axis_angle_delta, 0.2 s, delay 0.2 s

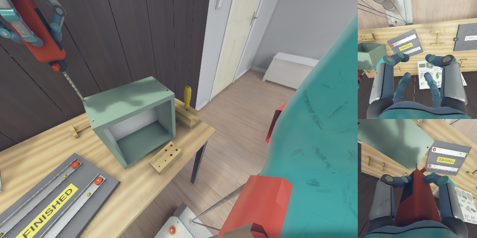R 507 -68 405, 2 3 -100, 31 95 4, 34, tips 0 -25 120, 24 0 121, 0 23 122, -24 0 122. L 341 292 522, -1 0 -100, -66 75 1, 48, tips 0 31 123, 31 0 123, 0 -30 123, -30 0 123. Base. Head -46 46. Camera 132 -58 460, 49 -50 -72, -72 -70 0

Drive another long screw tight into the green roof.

right position: 0.0 0.1 -1.7; gripper: 1.9; thumb: 0.0 4.1 -3.1; index: -4.8 0.0 -4.9; middle: 0.0 -4.9 -5.3; ring: 5.0 0.0 -5.4
left position: 0.0 0.0 0.0; gripper: 4.8; thumb: 0.0 0.1 0.0; index: 0.0 0.0 0.0; middle: 0.0 -0.1 0.0; ring: -0.1 0.0 0.0
base: 0.0 0.0 0.0
head: 0.1 0.0
